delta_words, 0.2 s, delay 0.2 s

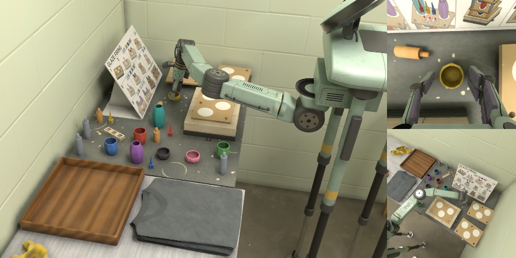R -57 1116 1825, -20 98 4, 19 0 98, 73. Base. Camera 1158, 2 59 81, 100 -3 0

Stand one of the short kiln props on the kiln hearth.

R left 9 up 45 near 11 tipnear 1 cw 13 tipright 3 B500500500
